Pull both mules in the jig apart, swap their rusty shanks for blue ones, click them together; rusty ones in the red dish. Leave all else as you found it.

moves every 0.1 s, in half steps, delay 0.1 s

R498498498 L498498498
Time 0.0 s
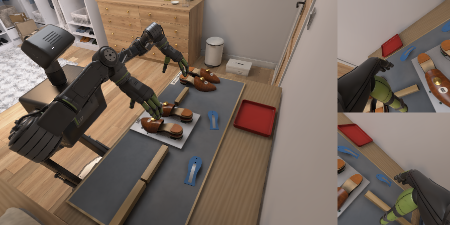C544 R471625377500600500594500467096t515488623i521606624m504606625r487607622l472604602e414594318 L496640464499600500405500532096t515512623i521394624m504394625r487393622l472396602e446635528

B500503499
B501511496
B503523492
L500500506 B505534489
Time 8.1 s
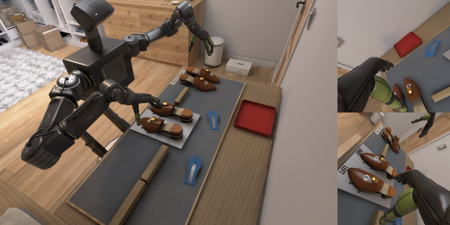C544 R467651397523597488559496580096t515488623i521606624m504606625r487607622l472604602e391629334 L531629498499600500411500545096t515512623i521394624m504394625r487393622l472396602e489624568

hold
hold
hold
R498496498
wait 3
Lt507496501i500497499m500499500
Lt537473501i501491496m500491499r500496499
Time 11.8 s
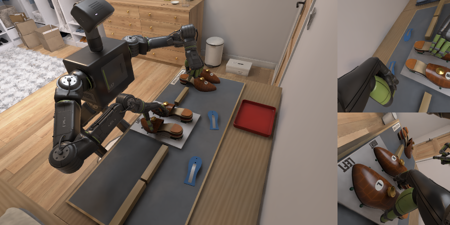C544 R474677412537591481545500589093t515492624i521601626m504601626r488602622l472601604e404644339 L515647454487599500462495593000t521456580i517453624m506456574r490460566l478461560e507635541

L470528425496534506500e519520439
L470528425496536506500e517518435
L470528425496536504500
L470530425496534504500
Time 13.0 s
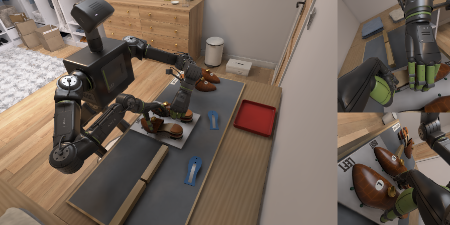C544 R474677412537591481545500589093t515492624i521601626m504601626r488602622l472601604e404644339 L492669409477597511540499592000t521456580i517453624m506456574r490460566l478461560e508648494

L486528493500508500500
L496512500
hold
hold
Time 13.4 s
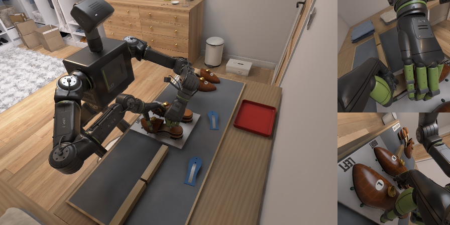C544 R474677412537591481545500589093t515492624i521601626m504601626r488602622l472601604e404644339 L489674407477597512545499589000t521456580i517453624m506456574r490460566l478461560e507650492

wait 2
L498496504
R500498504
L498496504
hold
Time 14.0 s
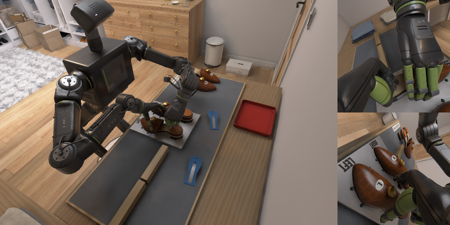C544 R474677412537591481545500589093t515492624i521601626m504601626r488602622l472601604e404644339 L489674407477597512545499589000t521456580i517453624m506456574r490460566l478461560e507650493

hold
R498500502r500499500l500499500 L500498502
R494512502498498500500t500504501i500498501m500499500r500496500l500497502 L504508504498502500500
R492528500496498500500t500520503i500490502m500495500 L506516504
R494532500t500505501i500497501m500499500 L504518504
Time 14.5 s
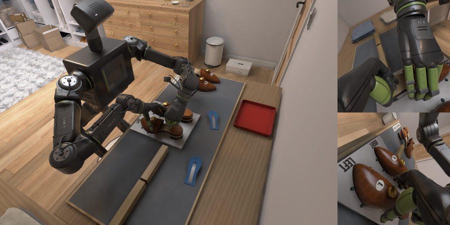C544 R474680412537591481544501590090t515494625i521600626m504600626r488599622l472599605e403645339 L489675408477597512545500589000t521456580i517453624m506456574r490460566l478461560e507651493

R498526502t501520501i500490501m500495500 L500518504
R498514502t502535497i499482501m500490500r500497500l501497501 L498518504i500499500
Rt503544494i499477500m500487500 L498522504
R500502504t503534496i500482500m500491500r500496500l500497501 L500522506i500497501
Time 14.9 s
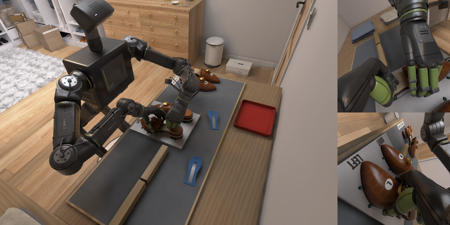C544 R473684411538590480544502590069t514508627i520593627m504592626r488596622l472596606e402647339 L490677407477597510545501589000t521456580i518456623m506456574r490460566l478461560e507652493

Rt503524497i500485500m500497500r500496500l500498501 Li499494502
Rt503514499i500490500m500499500 Li499493503
Rt503508499i500494500m500501499
Rt502510500i500492501m500501500 Li499495502
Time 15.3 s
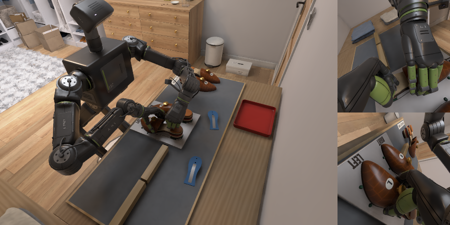C544 R473684411538590480545502590069t514507626i520593626m504591626r488592622l472594607e402647339 L490677407477597510545501589000t521456580i518456623m506456574r490460566l478461560e507652493

Rt503528498i500484501m500496500 L500522508i498493502
Rt504544492i500475500m500491500 Li498492503
Rt505544491i500475499m500491499 Li498493502
Rt505545489i500472498m500489499r500497500l500497501
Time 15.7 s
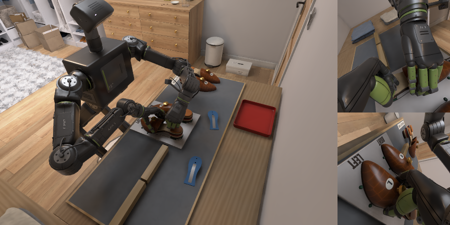C544 R473684411538590480544502590068t514508626i520593626m504590626r488592622l472594607e402647339 L489677407477597510545501589000t521456580i518456623m506456574r490460566l478461560e507652493

Li498490503
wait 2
Li498490503
Li498489503
Li498489504
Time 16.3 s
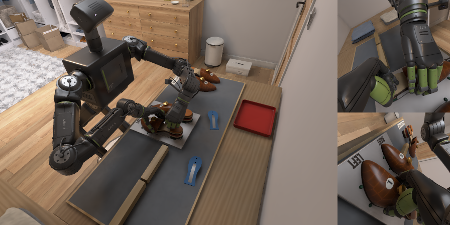C544 R473684411538590480545502590067t514509626i520592626m504590625r488589622l472591608e402647339 L489677407477597510545501589000t521456580i518455623m506456574r490460566l478461560e507652493

Li497486504
Li497485504
R498494506 Li497487504
R498490506 Li497485504
R500486506 Li498490503
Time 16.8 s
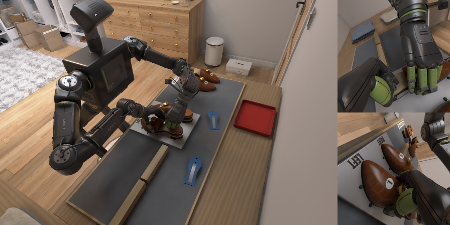C544 R473684411537590479545502589067t514509626i520592626m504590625r488589622l472591608e402647339 L489677407477597510545501589000t521456580i518454623m506456574r490460566l478461560e507652493

R500482506 Li498487504
R498478506 Li498492503
R498486502 Li498493503
R502488500 Li499495502
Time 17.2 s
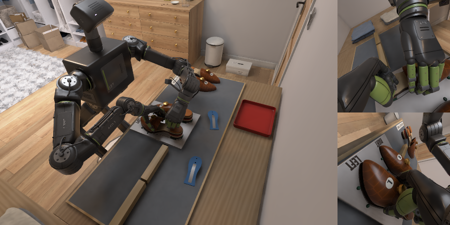C544 R473681412538590480544502590067t514510626i521593626m504591625r488589622l472591608e403646339 L490677407477597510545501589000t521456580i518453623m506456574r490460566l478461560e507652493

R502490500 Li499497502
Li499498501
Li500499501
Li500501500
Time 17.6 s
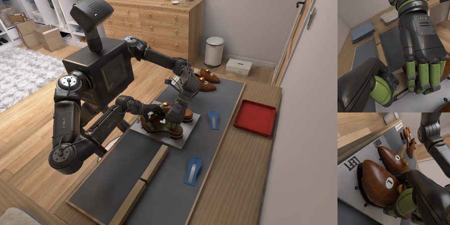C544 R473680411538590480544501590067t514510626i521593626m504591625r488589622l472591608e403645339 L489677407477597510545501589000t521456580i518456623m506456574r490460566l478461560e507652493

hold
hold
Li499497501
hold
R502500504t506543489i500470498m500488498 Li499496501
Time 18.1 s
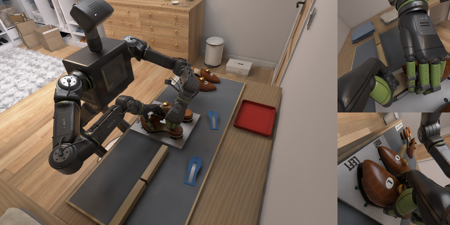C544 R473680412538590480544501590067t514510626i521593626m504591625r488589622l472591608e403645339 L489677407477597510545501589000t521456580i518457623m506456574r490460566l478461560e507652493

hold
Li499497501
R500498502
Rt502543490
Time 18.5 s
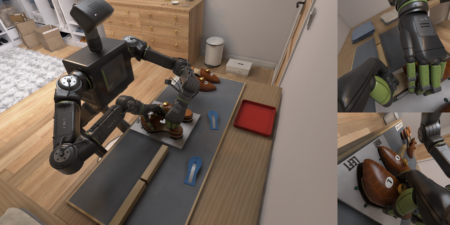C544 R473680412538590480544501590067t517510626i521594626m504591625r488589622l472591608e404646339 L489677407477597510545501589000t521456580i518457623m506456574r490460566l478461560e507652493

R500488502 L500516508502500500500i500499501
R500468502e504476494 L500506506
R493462488 L500494504i500499500
R482472465 L498484500500500500500i499497500
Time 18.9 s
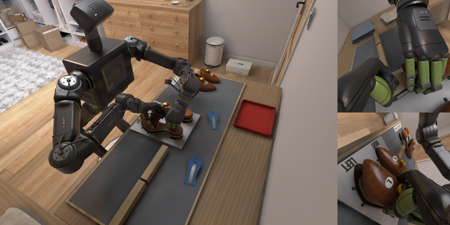C544 R473676411538590480544501590067t516510626i521594626m504591625r488589622l472591608e403642338 L490676407477597511545501589000t521456580i518456623m506456574r490460566l478461560e507652493

R469484439 L496470500i499497501
R460492420498498500500 L496460506i500499501e508476502
R455498408 L507464524
R455498404 L525474551i500499500
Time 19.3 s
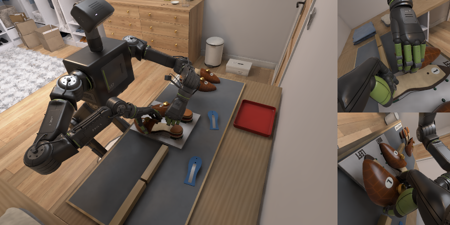C544 R465674394538590480543502590067t516510626i521594626m504591625r488589622l472591608e381635335 L490670408477597510545501589000t521456580i518454624m506456574r490460566l478461560e508648494

R455498406 L538486576
R457498408 L544492590
R457498406498498502500 L544498590502500500500
R455500404 L540502582i500498501
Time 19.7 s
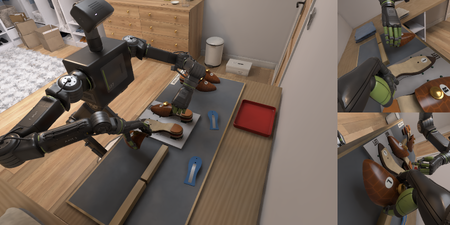C544 R456674374537591480543502590067t516510626i521594626m504591625r488589622l472591608e359628338 L499668426477597510545501589000t521456580i518454624m506456574r490460566l478461560e510649509

R455500402t502543489 L529512563
R455498404 L516526533
R455498404498498500500 L505528514i499499500
R455498406
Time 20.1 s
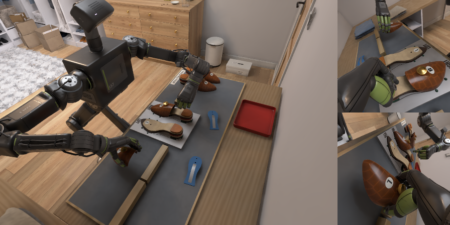C544 R446674352537591480542502591067t515510625i521594626m504591625r488589622l472591608e347622344 L503672434477597511545501589000t521456580i518453624m506456574r490460566l478461560e509651517

R458506410 L500502502
R462522418498500502500
R471542441
R487560473
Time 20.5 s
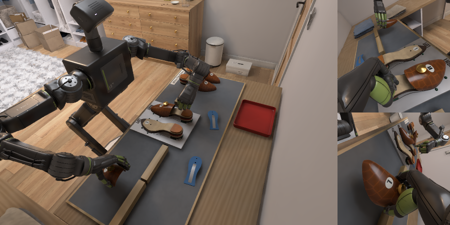C544 R438677336537591480542503591067t515510625i521594626m504591625r488589622l472591608e344620345 L503673434477597511545500589000t521456580i518454624m506456574r490460566l478461560e509651517

R496560494
R498542502498500500500
R498520504
hold
